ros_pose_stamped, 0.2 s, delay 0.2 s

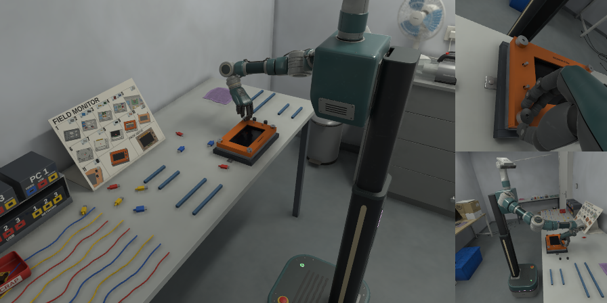R 521 -257 871, 0 0 -100, -90 43 0, 17, tips 15 30 124, 24 63 125, 6 61 126, -10 40 66, -22 39 60. Base. Camera -195 1072 1715, 43 -70 -57, -86 -51 -2
pose: {position: {x: 0.5211, y: -0.2570, z: 0.8708}, orientation: {x: -0.532, y: 0.847, z: 0.000, w: 0.002}}
gripper: {position: 0.0171}
thumb: {thumb_x: 0.0150, thumb_y: 0.0296, thumb_z: 0.1245}
index: {index_x: 0.0235, index_y: 0.0626, index_z: 0.1251}
middle: {middle_x: 0.0059, middle_y: 0.0608, middle_z: 0.1259}
ring: {ring_x: -0.0098, ring_y: 0.0399, ring_z: 0.0663}
little: {little_x: -0.0215, little_y: 0.0391, little_z: 0.0598}
base: {forward: 0.0000, left: 0.0000, turn_left: 0.000}

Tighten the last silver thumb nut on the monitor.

pose: {position: {x: 0.5204, y: -0.2582, z: 0.8698}, orientation: {x: -0.407, y: 0.913, z: 0.000, w: 0.000}}
gripper: {position: 0.0135}
thumb: {thumb_x: 0.0154, thumb_y: 0.0327, thumb_z: 0.1233}
index: {index_x: 0.0232, index_y: 0.0576, index_z: 0.1246}
middle: {middle_x: 0.0059, middle_y: 0.0603, middle_z: 0.1241}
little: {little_x: -0.0214, little_y: 0.0391, little_z: 0.0599}
base: {forward: 0.0000, left: -0.0001, turn_left: 0.000}
